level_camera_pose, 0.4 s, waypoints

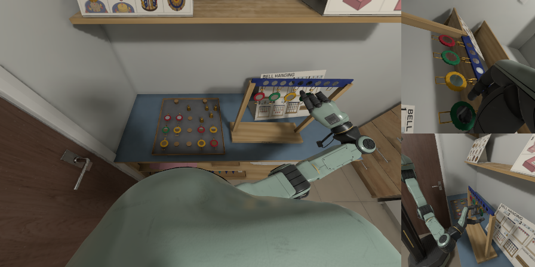R 491 431 471, -5 9 99, -81 -58 1, 45, tips 20 12 149, 19 100 150, 8 52 87, -14 49 77. Base. Camera 1550, 0 84 54, 100 0 0
R623608368495509599419442501045t500500500i500500500m500500500r500500500 B500500500

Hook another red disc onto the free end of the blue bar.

R623608365m500500502r500500501
